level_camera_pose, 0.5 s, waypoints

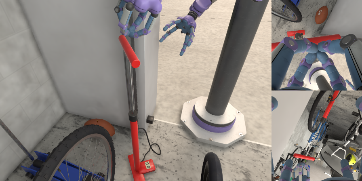R 211 441 994, -60 54 -59, 58 -21 -79, 195, tips 0 -110 179, 109 0 179, 0 109 179, -109 0 179. L -35 227 607, -40 90 21, -75 -44 49, 7, tips 0 16 172, 10 1 171, 0 -11 171, -10 1 171. Camera 1186, -3 63 78, 100 4 0
R553610499440554441558479421195t500500500i500500500m500500500r500500500 L491557402460590521425456549007t500500500i500500500m500500500r500500500

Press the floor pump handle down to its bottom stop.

L491575402460589520425456549031t500509506i516499509m500484508r485499508
